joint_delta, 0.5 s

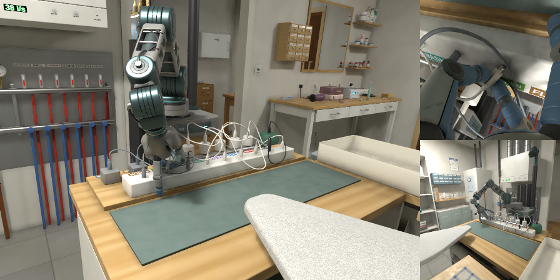R joints 28 8 42 98 -17 76 112, 439 -198 866, -43 40 -81, -69 -73 0, 8, tips 0 -13 157, 98 0 155, 0 14 157, -98 0 156. Torso joints 586. Base. Camera 1180 -541 1180, -80 53 -28, 54 84 4

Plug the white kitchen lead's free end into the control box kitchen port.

R504494486501513489489492t500507496m500489495r499500500 B500500500
